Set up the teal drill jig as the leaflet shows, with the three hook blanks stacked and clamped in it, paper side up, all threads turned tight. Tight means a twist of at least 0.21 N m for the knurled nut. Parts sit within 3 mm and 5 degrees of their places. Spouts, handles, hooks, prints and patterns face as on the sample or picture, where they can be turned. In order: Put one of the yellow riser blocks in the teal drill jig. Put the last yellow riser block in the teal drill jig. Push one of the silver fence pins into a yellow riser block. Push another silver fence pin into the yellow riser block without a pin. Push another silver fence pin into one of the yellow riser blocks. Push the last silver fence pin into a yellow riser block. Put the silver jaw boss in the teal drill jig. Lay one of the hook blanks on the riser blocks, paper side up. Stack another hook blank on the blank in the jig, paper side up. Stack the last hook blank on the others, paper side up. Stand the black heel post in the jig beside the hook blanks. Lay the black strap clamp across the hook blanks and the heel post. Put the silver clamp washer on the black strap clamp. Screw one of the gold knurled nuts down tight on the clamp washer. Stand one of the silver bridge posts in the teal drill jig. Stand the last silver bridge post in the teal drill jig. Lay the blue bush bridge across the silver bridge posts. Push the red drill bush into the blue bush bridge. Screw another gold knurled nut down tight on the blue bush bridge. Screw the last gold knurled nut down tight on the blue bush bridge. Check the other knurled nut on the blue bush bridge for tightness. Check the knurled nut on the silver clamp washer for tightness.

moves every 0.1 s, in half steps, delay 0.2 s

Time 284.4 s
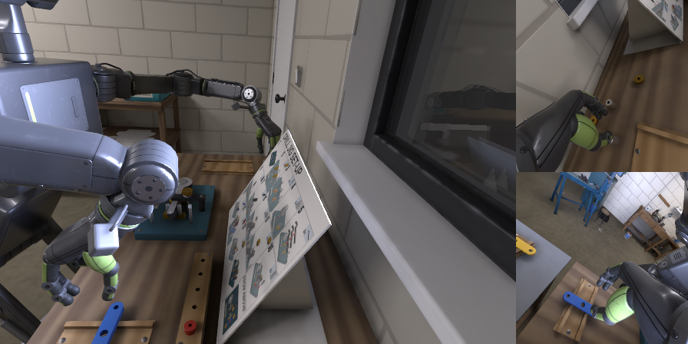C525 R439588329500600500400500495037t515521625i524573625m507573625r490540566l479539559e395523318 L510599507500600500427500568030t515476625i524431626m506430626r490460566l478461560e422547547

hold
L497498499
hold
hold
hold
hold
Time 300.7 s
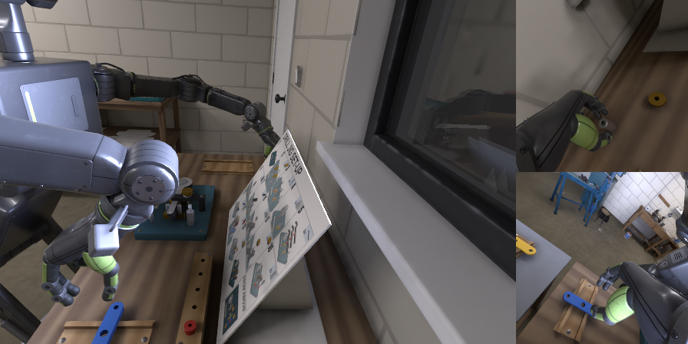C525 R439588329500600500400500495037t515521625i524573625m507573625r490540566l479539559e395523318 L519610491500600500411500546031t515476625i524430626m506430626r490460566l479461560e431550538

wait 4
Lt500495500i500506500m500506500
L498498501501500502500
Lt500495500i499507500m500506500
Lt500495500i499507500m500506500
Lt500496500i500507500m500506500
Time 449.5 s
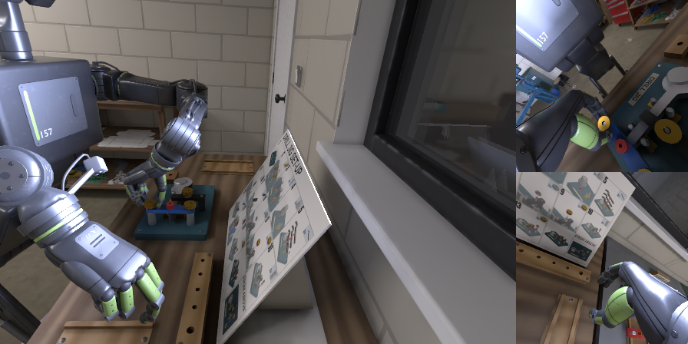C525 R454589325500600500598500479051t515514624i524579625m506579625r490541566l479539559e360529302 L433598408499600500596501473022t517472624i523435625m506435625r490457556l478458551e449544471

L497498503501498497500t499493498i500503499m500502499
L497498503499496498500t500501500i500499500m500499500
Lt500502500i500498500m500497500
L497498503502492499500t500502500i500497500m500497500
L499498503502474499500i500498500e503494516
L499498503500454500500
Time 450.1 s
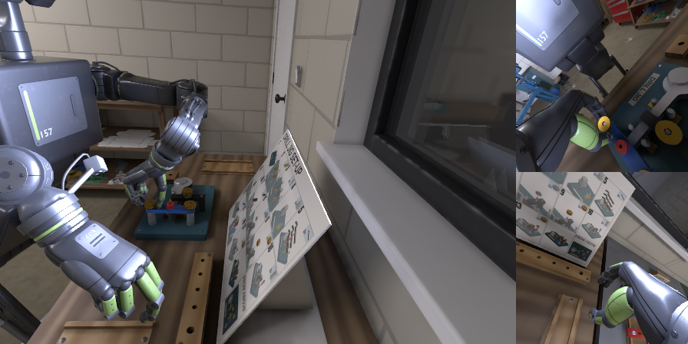C525 R454589325500600500598500479051t515514624i524579625m506579625r490541566l479539559e360529302 L433598408499600500597500475027t517475624i524433625m506433625r490457556l478458551e449544471

L499496504499428498500
L499496504499406498500e506496587
L498496505500394500500
L497496503498394501500t499500500i500499500m500499500r500500503l500500502e497476590
L498496501498400501500m500498500r500501504l501502505
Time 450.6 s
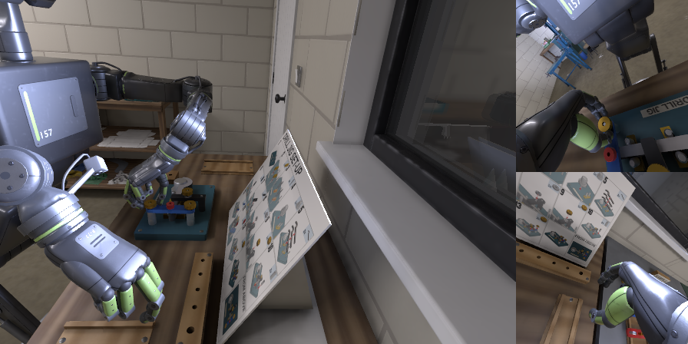C525 R454589325500600500598500479051t515514624i524579625m506579625r490541566l479539559e360529302 L433598408500600501593500536029t517476624i524432625m506432625r490457556l478458551e450544485

L498496501498406501500i500499500r500504505l500501503e490442556
L498496501500418500500r500502505l501502505
L498494501500432500500t499500500i500499500r500500504
L496496501498438501500r500499503
L495498504498440501500r500500502l500500502e494466500
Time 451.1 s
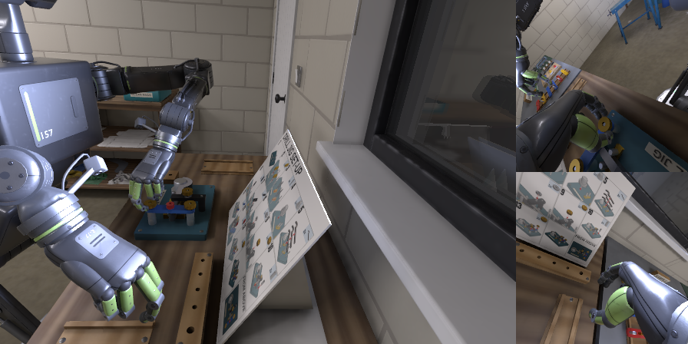C525 R454589325500600500598500479051t515514624i524579625m506579625r490541566l479539559e360529302 L433598408500600501534499594031t516476624i524431625m506430625r490460563l479461557e448532502

L495498504500440500500e501514504
L498498501500438500500r500500501e508556504
L500498500500434500500e510576499
L503498501500422500500
L501498502500408500500
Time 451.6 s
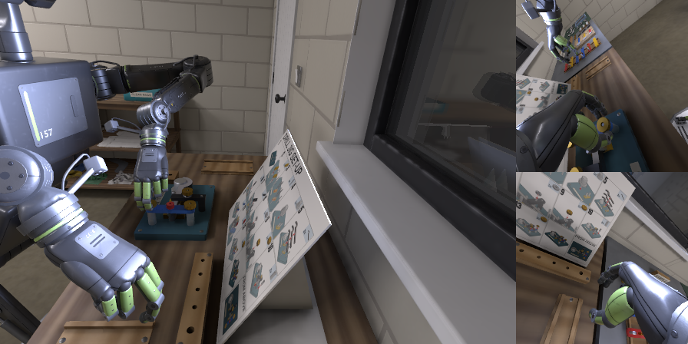C525 R454589325500600500598500479051t515514624i524579625m506579625r490541566l479539559e360529302 L432598408500600500478500598031t515476624i524430625m506430625r490459566l479461559e448529504

L499498498499398498500
L499498498501394497500e508516394
L498500501502392499500e502506383
Re503496501 L499500503502392499500e492488384
L499500503502394499500e480456386
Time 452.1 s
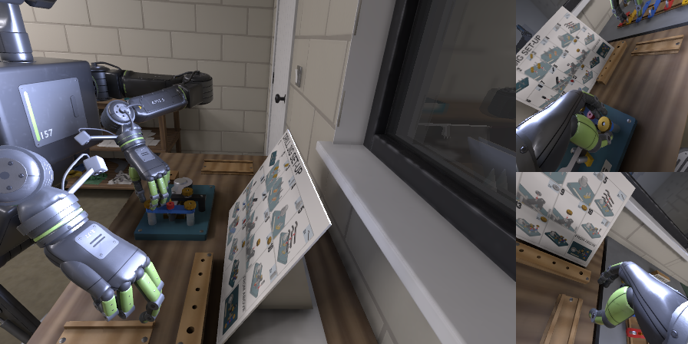C525 R454589325500600500598500479051t515514624i524579625m506579625r490541566l479539559e360529302 L433598408500600499411500545031t515476624i524430625m506430625r490459566l479461560e450540488

L499502503502394499500e477458400
L499500504502408499500
L499500504502430499500
L499502504502460499500
L499498503500484500500
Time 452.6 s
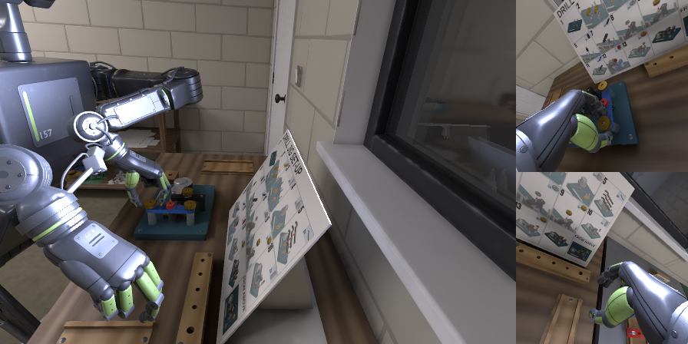C525 R454589325500600500598500479051t515514624i524579625m506579625r490541566l479539559e360528302 L433598408500600500412500452031t515476624i524430625m506430625r490459566l479461560e446537461

hold
hold
Lt500498500i500501500m500501500
Lt500496500i500509500m500509500
Lt500496500
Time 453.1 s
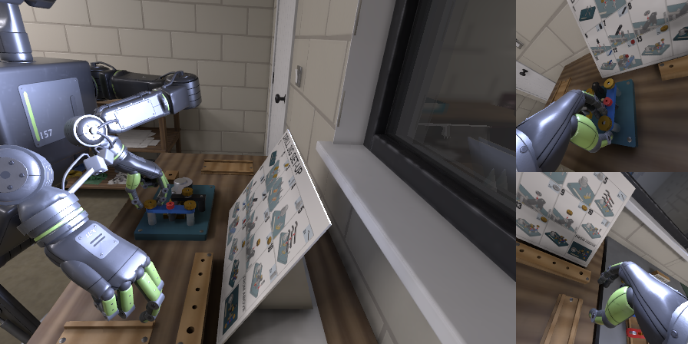C525 R454589325500600500598500479051t515514624i524579625m506579625r490541566l479539559e360529302 L432598408500600500416500446031t515476624i524430625m506430625r490459566l479461560e446538460

Lt500496500i500499500m500498500
Lt501492498i499504499m500503498
Lt502477493i498511497m500510496r500500498l500500498
Lt503467486i497519493m499518492r500500497l501500497
L499498503500516500500t503466485i497520493m499519492
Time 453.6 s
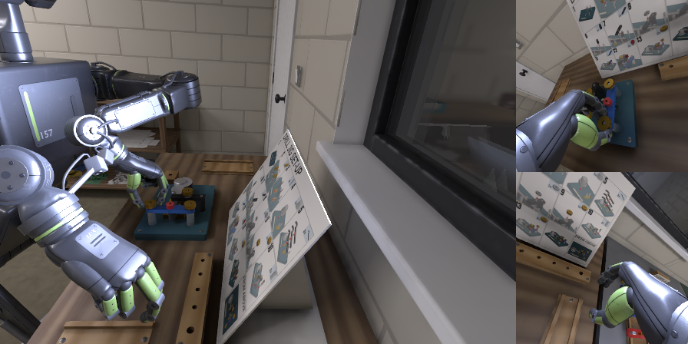C525 R454589325500600500598500479051t515514624i524579625m506579625r490541566l479539559e360529302 L433598408500600500416500446024t515472624i524433626m506433625r490459566l479461559e446538460

L499498503500538500500i497520493m499519492r500500497l501499497
L497498503500566500500i498520493r500500497e506450530
L497498503500590500500l500500498e509438552
L497498503500604500500t503467486r499500497l500500498
L498498501498608501500t503468486i497518493m500517493l500500498
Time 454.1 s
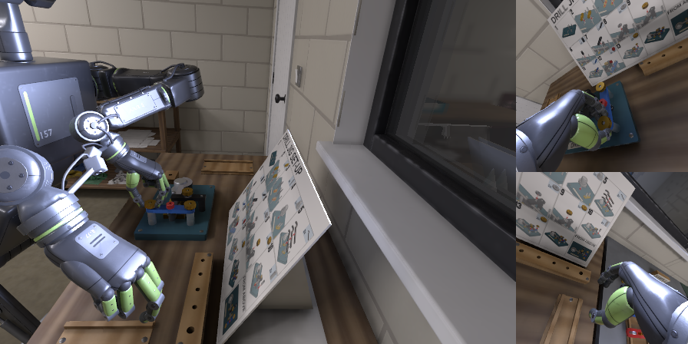C525 R454589325500600500598500479051t515514624i524579625m506579625r490541566l479539559e360528302 L433598408501600500401501489020t515470624i525435625m505435625r491459561l479460555e447529467

L498498501499608503500t504470487i496517494m500516493r500499497l500499498
L496498501500606500500t505471488m501515494l500499498
L496498501500604500500i497516495
L494498502498602501500r499499499l500499499e489480580
L494498502498588501500t504471489
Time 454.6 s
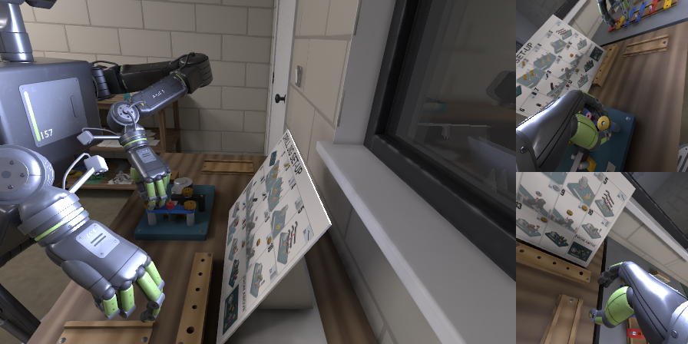C525 R455589325500600500598500479051t515514624i524579625m506579625r490541566l479539559e360529302 L433598408500600501436499576021t514471624i524435625m506435625r490459557l478459552e449526493

L494498502498570501500
L494498500499558503500t504473489i497515494m499515494r500499499
L494498502499554503500t504473490i497515495
L496498501498552501500i497514495m500514495e496484493
L496498499499548498500e507528508
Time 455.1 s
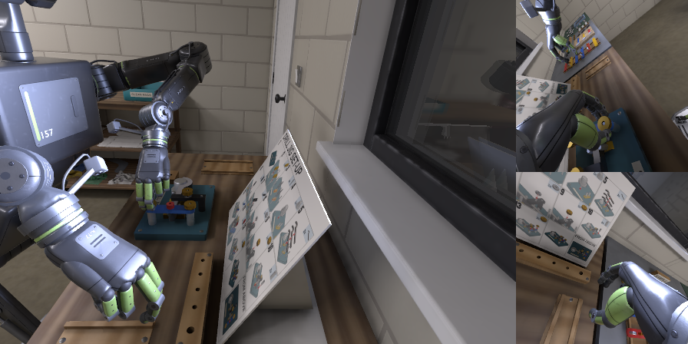C525 R454589325500600500598500479051t515514624i524579625m506579625r490541566l479539559e360529302 L433598408500600501490499600021t514471624i524436625m506435625r490458556l478458551e446519500

L496498499500548500500e515570514
L496500501501550502500e517590511
L494500502500554500500e513588506
L494500502500566500500
L494500502501582502500
